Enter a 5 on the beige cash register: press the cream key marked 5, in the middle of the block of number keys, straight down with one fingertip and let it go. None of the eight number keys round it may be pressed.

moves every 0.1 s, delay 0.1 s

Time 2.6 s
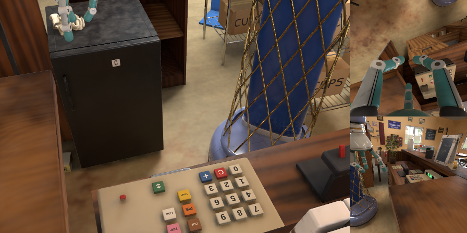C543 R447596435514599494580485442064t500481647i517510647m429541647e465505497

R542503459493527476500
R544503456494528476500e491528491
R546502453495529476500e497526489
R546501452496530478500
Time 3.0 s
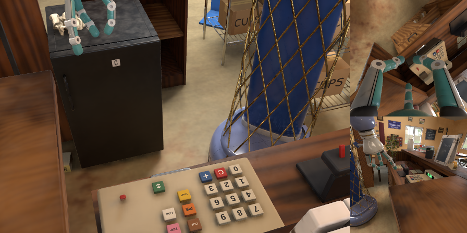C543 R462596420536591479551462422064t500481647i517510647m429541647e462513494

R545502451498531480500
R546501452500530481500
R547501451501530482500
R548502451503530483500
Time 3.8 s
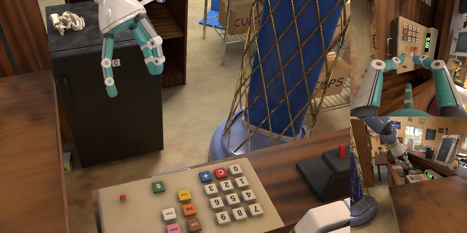C543 R490598388546576454478460411064t500481647i517510647m429541647e473519481

R549504453506532488500e544497470
R549505452506533488500e549492466
R549506453506534488500e555487463
R550509454506536488500e562487461
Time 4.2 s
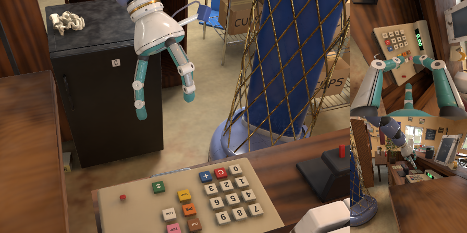C543 R505600371539574445442473423064t500481647i517510647m429541647e487519471

R549510456506537489500e565491462
R544513462505535490500e561498467
R538512467504532491500e554503471
R533513471503529492500e551503471
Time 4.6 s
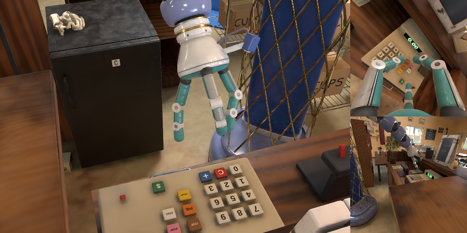C543 R521604355524573436411490455064t500481647i517510647m429541647e510517456

R529515476502526493500e548503472
R525516480502523494500e543503475
R522516482501521494500
R521515484501520495500
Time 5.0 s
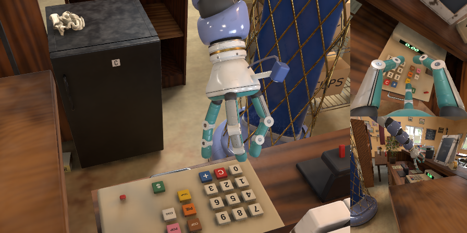C543 R529610347514573433402500480064t500481647i517510647m429541647e524519448

R518516486501519495500
R516516488501517496500
R514515490500515496500
R510511493500512498500
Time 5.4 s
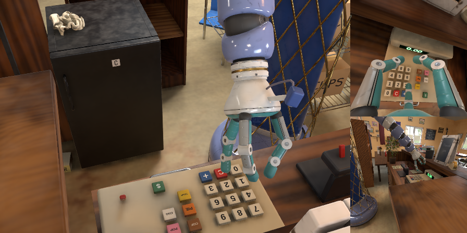C543 R534615342507573432400507497064t500481647i517510647m429541647e532520442

R507507497500508499500
hold
R502500501500502501500
hold
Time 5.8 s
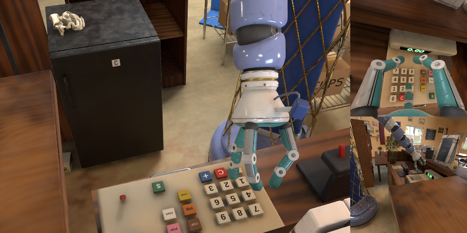C543 R536618341502573432401509506064t500481647i517510647m429541647e539521438

hold
R501498500
hold
hold
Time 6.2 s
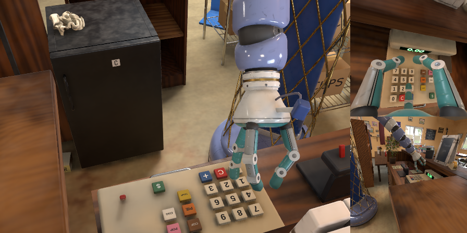C543 R536618341502573432401508506064t500481647i517510647m429541647e539520437

hold
hold
hold
R500498501
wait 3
R502510499
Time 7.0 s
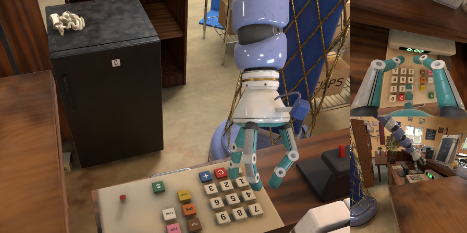C543 R536618341501573432401508507064t500481647i517510647m429541647e539520437

R504522498
R505532498
R504534500
R503530501
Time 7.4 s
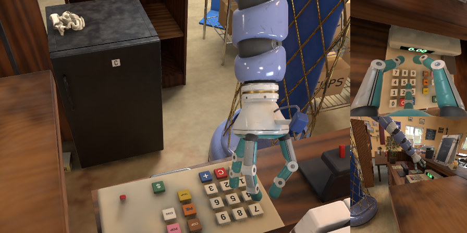C543 R537627339502574432401508506064t500481647i517510647m429541647e540529436

R501523501
R501517501
R501512502
R502507502
